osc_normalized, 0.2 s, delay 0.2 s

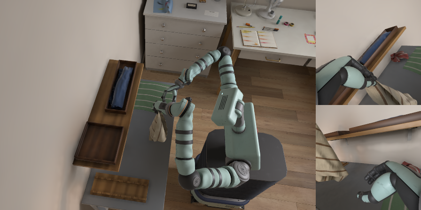R 502 -176 954, -1 82 -57, 99 7 8, 30, tips 13 18 105, 17 61 105, 3 60 105. L 549 27 1166, 11 -18 -98, -93 33 -17, 0, tips 13 -36 105, 20 -40 105, 3 -38 105. Base. Camera 522 623 2111, 3 -55 -83, -99 -11 4

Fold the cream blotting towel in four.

[0.000, 0.000, 0.000, 0.000, 0.000, 0.000, 0.25, 0.000, 0.000, 0.000, 0.000, 0.000, 0.000, 0.000, 0.000, 0.000, 0.020, 0.016, -0.012, -0.001, 0.002, 0.168, 1.00, 0.000, 0.000, 0.000, 0.000, 0.000, 0.000, 0.000, 0.000, 0.000, 0.000, 0.000, 0.000]
